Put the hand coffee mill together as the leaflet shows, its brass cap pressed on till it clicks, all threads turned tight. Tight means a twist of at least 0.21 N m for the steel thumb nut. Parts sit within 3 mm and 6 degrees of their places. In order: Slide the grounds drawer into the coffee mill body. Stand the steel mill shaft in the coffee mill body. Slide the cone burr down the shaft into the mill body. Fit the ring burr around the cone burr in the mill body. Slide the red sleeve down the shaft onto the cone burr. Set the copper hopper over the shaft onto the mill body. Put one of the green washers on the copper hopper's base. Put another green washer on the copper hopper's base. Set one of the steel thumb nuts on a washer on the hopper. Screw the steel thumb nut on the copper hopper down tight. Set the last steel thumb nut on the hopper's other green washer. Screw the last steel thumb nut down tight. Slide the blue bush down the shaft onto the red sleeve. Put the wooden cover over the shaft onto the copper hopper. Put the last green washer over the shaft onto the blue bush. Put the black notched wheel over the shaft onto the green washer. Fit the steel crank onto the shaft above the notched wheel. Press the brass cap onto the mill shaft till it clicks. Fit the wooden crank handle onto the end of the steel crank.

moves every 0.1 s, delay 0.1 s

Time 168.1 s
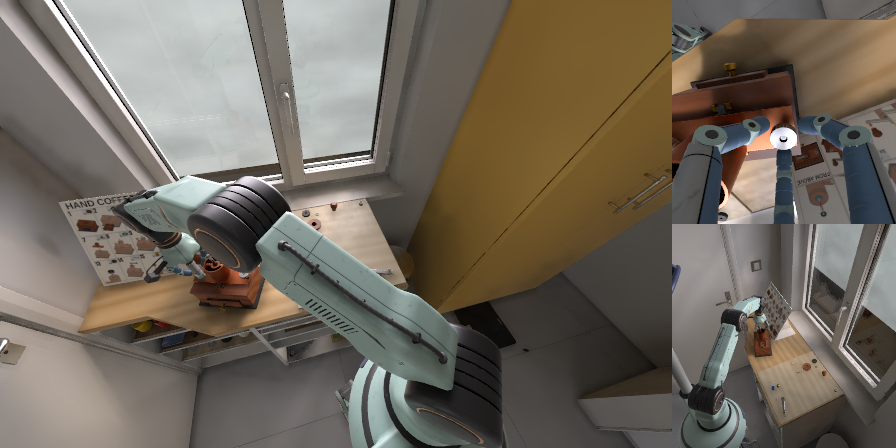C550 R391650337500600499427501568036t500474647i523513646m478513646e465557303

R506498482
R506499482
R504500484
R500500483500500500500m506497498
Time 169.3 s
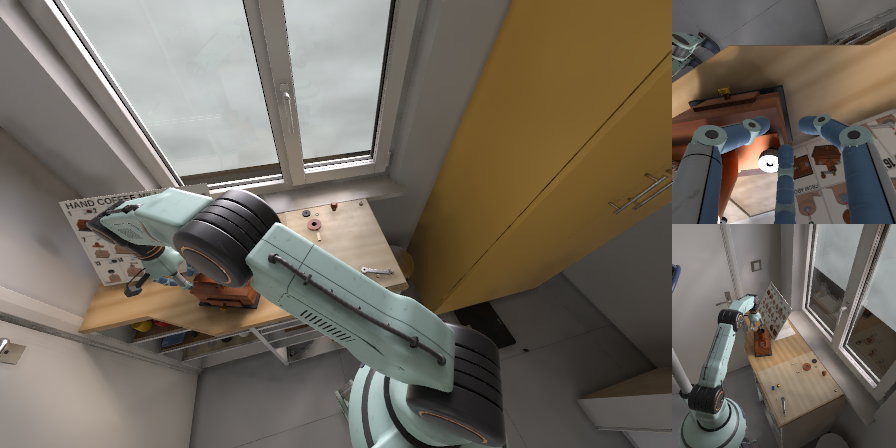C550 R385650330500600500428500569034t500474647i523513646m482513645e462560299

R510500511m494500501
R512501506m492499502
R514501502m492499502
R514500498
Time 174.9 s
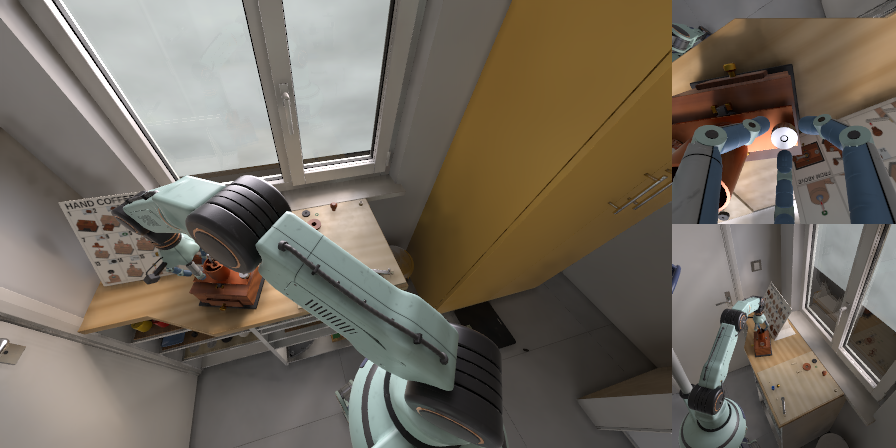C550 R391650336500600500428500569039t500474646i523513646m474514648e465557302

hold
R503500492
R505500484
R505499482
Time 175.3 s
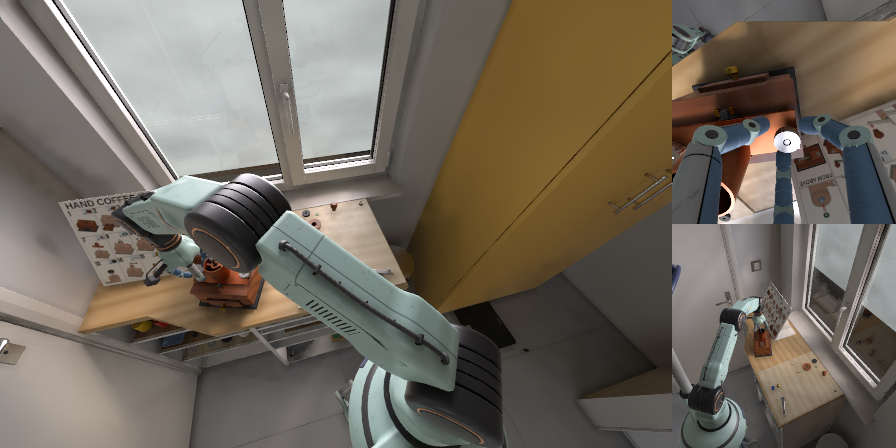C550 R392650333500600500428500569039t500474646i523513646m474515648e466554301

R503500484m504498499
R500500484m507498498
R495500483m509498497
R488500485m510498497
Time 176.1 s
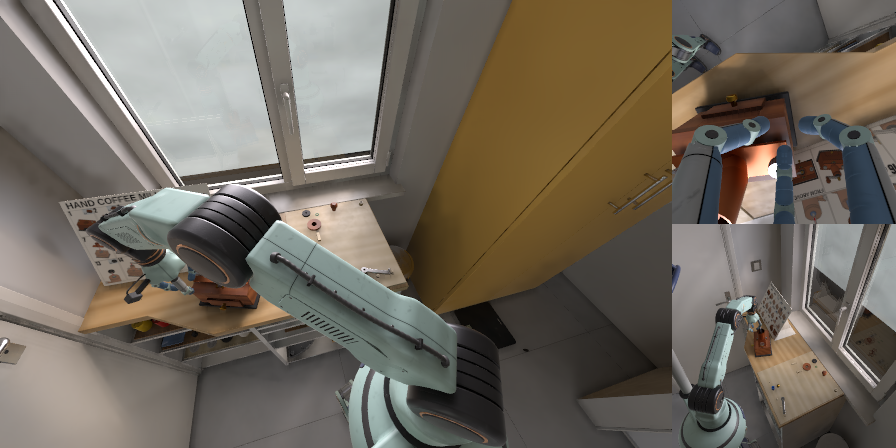C550 R385650326500600500428500569033t500474646i523513646m482512645e462558298

R501500518
R507500515m495500502
R510500511m494500502
R512500507m493499502
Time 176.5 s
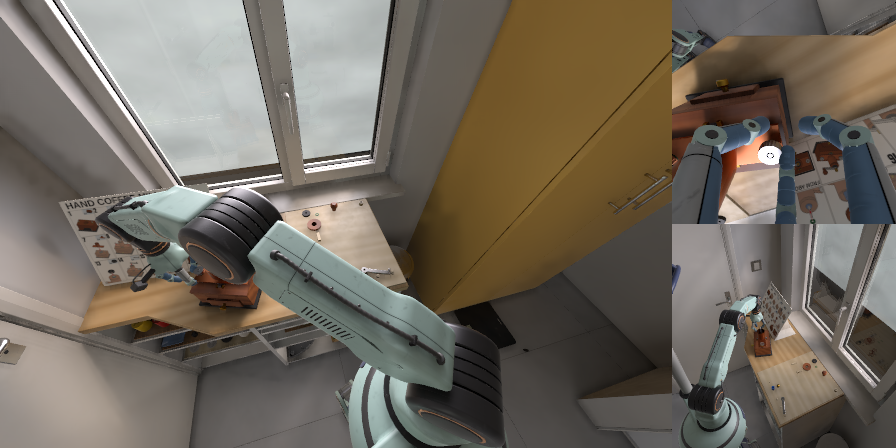C550 R387650333500600500427500569035t500474646i523513646m483516646e463559301

R514500503m493498502
R514500498m492494501
R512500493m497494500
R508500489m499492499
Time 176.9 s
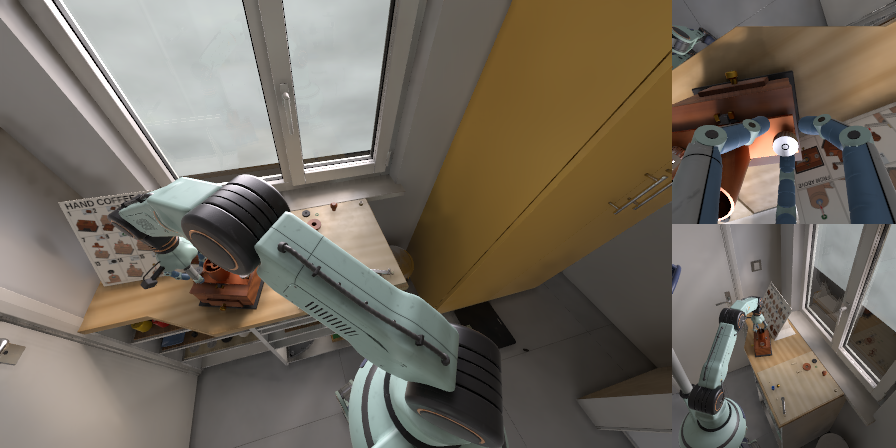C550 R392650333500600500427500569041t500474646i523513646m472517648e465554300

R504500486m503492498
R500500484m505494498
R496500484m506496498
R489500486m505498499
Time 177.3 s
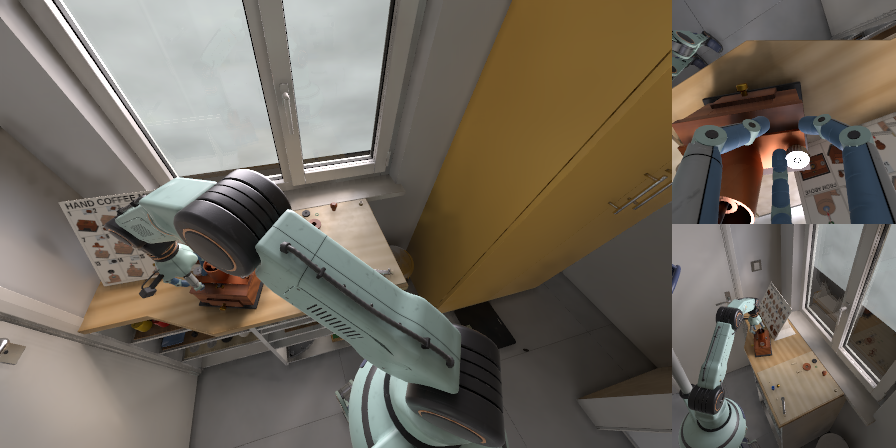C550 R392650326500600500428500569037t500474646i523513646m474509646e466551298

R483500491
R482501502
R484501512m501502500
R492501517m499504501
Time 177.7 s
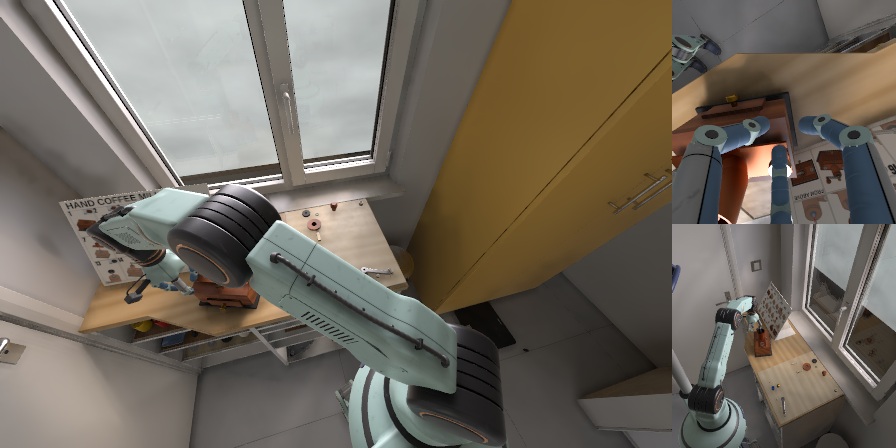C550 R385650326500600500428500569033t500474646i523513646m480505645e462558298

R501501519m498509502
R508501516m495508503
R511501513m492507503
R513501508m490504503
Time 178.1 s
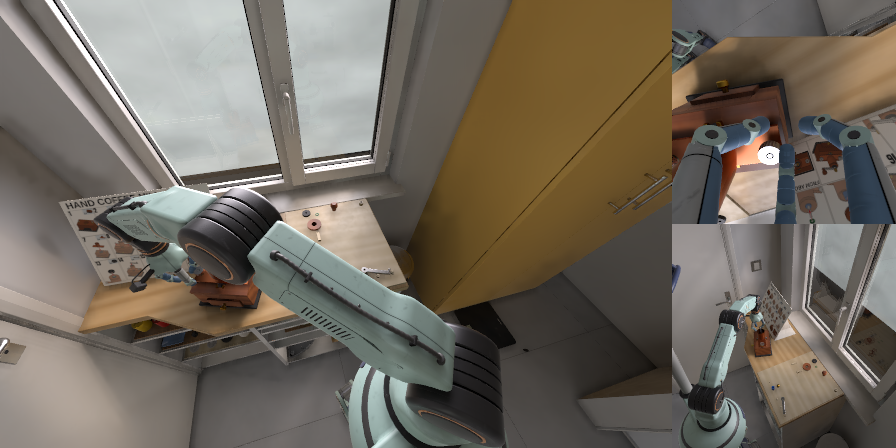C550 R387650332500600500427500569034t500474646i523513646m484516645e463559300

R514501504m491502502
R514501499m492499502
R512500494m495496501
R509500490m499493500
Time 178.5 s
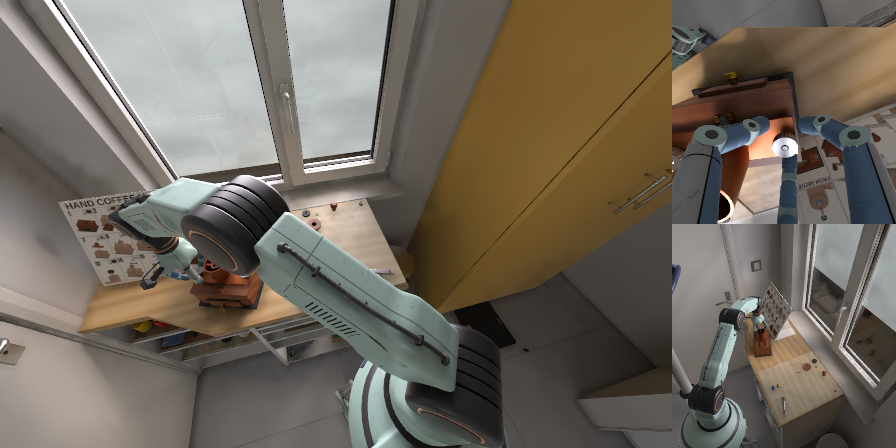C550 R392650332500600500428500569042t500474646i523513646m472521648e465554300

R505500487m501491499
R501501485m505489498
R496500483m508491497
R489499485m510494497
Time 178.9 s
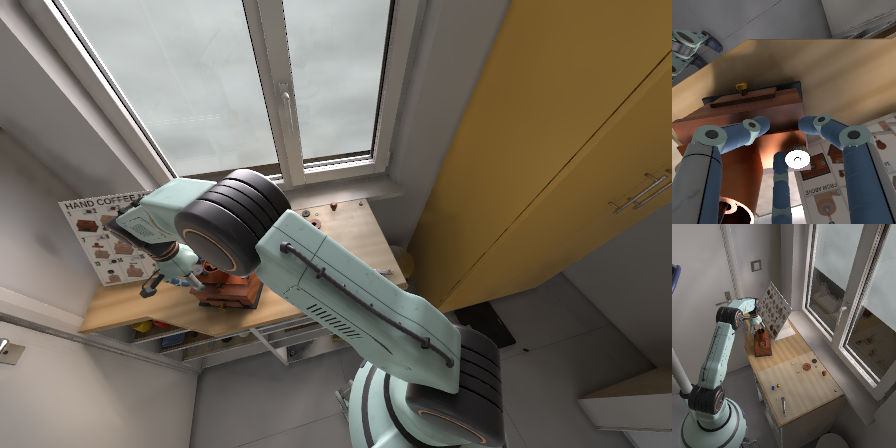C550 R392650326500600500428500569039t500474647i523513646m472510647e466551298

R483500491m507497498
R482501503m505501499
R484501512m501502500
R492501517m499504501
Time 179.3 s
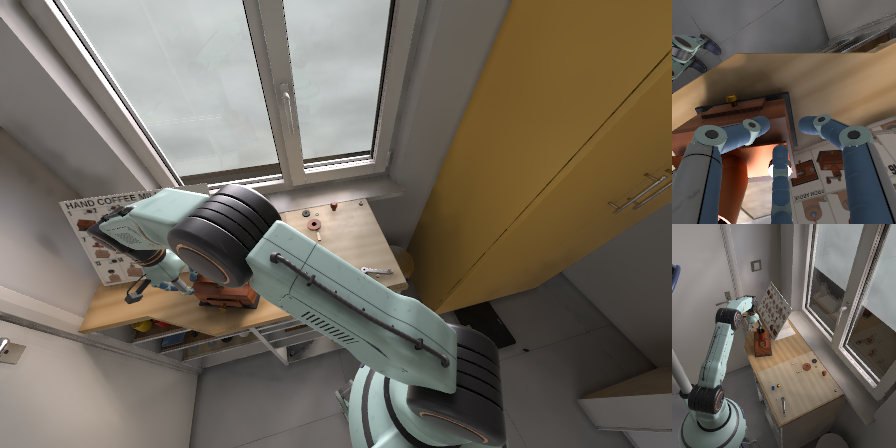C550 R385650326500600500428500569032t500474647i523513646m481506644e462558298

R501501518m497506502
R508501516m495506503
R511501512m492505503
R513501507m490503503
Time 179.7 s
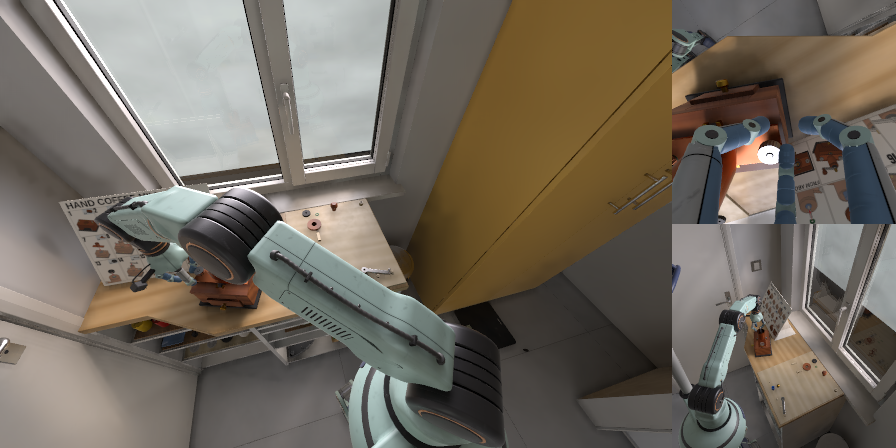C550 R387650332500600500427500569034t500474646i523513646m484516645e463559301

R514501503m490502503
R514501498m491497502
R512500494m494494501
R509500490m498491499
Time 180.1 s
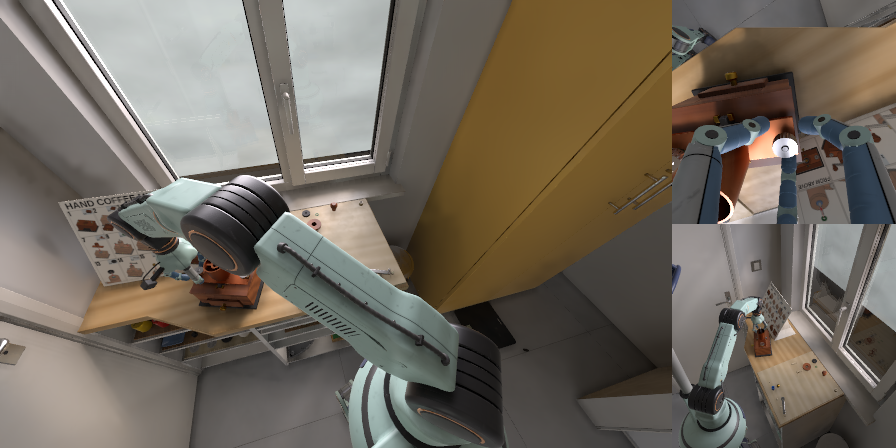C550 R391650332500600500427500569042t500474646i523513646m472521649e465554300

R506500487m502491499
R501500485m506493498
R496500484m508495498
R489500486m507497498
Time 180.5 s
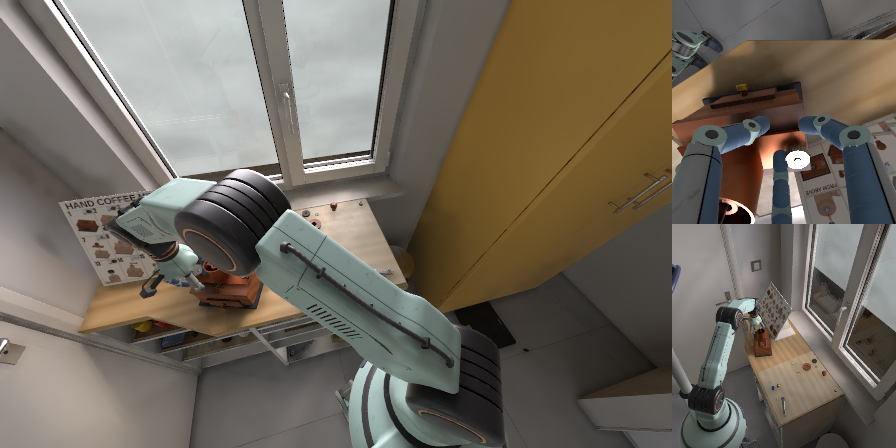C550 R392651326500600500428500569038t500474647i523513646m473510647e466551298

R483500491
R481501502m504500499
R484501512m502502500
R493501517m500504501
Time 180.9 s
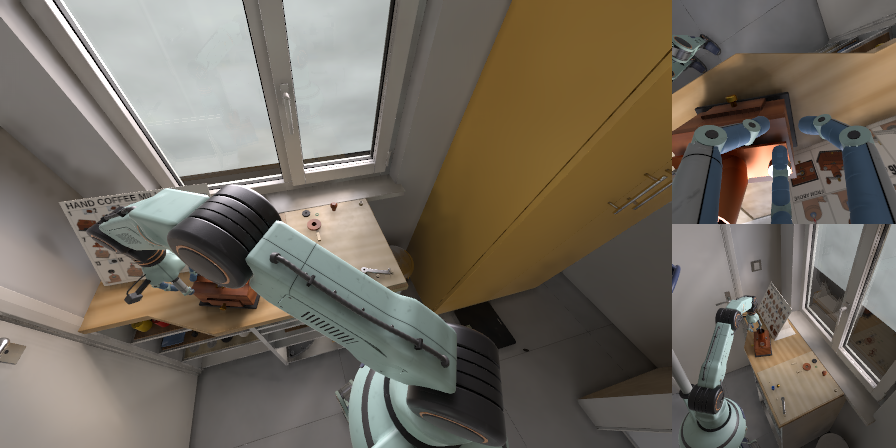C550 R385650326500600500428500569032t500474646i523513646m480506644e462558298

R501501519
R507501516m496506502
R511501513m492506503
R513501508m490504503
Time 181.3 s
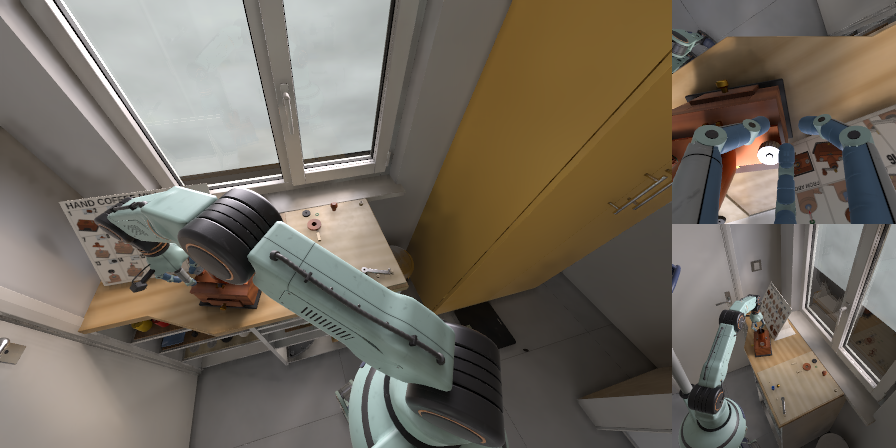C550 R387650332500600500427500569033t500474646i523513646m485515645e463559301

R514501505m489503503
R512501507
R507500510m494496501
R503499508m498494500
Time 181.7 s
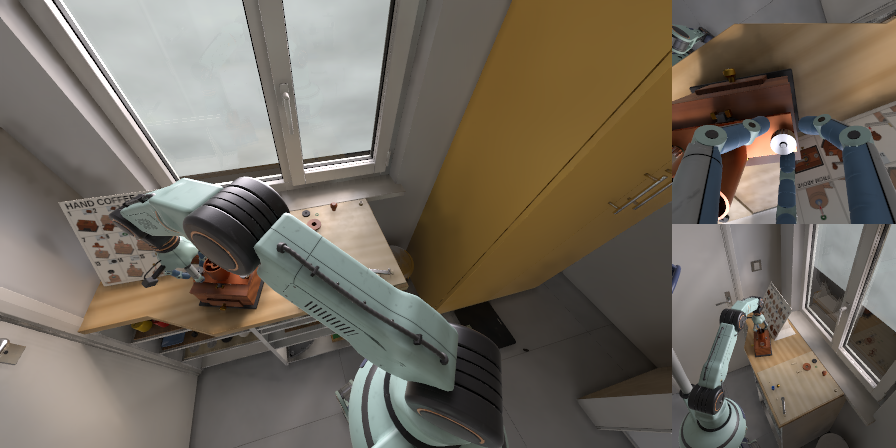C550 R391650336500600500428500569039t500474646i523513646m475518648e464557302

Rm502495499
hold
Rm503499499
R500500498
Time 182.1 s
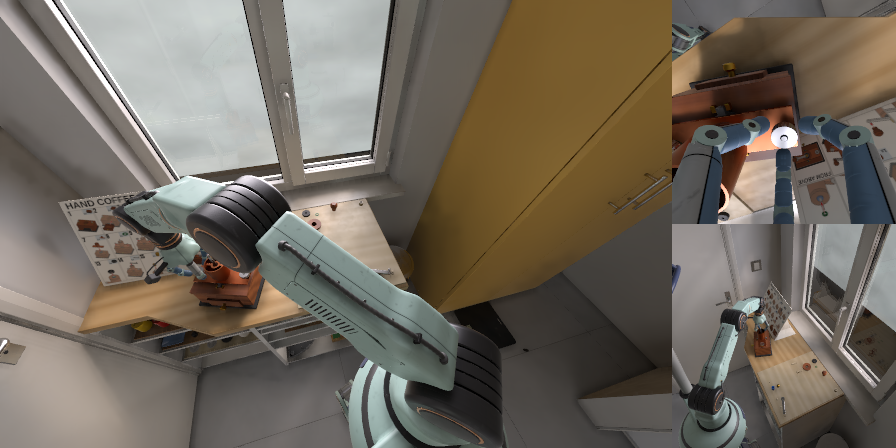C550 R391650336500600500428500569037t500474646i523513646m476513647e465557303

R503500491
R506500484
R506500483
R505500483
